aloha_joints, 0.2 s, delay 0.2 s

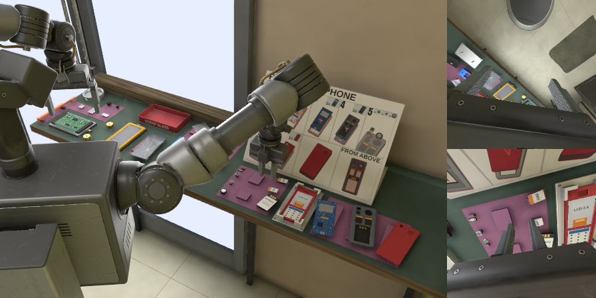R joints -33 123 1 109 -48 15 -21, 399 -554 52, 0 0 -100, -56 -83 1, 27. L joints 155 -2 -118 103 -39 56 -154, 387 -16 330, 0 0 -100, 0 100 0, 110. Torso joints 801. Base. Camera -608 -363 941, 79 -4 -61, -6 -100 -1
[2.705, -0.043, -2.063, 1.805, -0.681, 0.972, -2.689, 1.00, -0.575, 2.149, 0.012, 1.909, -0.829, 0.255, -0.359, 0.25, 0.801, 0.000, 0.000, 0.000]

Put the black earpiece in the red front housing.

[2.705, -0.043, -2.062, 1.806, -0.681, 0.973, -2.688, 1.00, -0.799, 2.314, 0.231, 1.868, -0.765, 0.283, -0.161, 0.25, 0.801, 0.000, 0.000, 0.000]
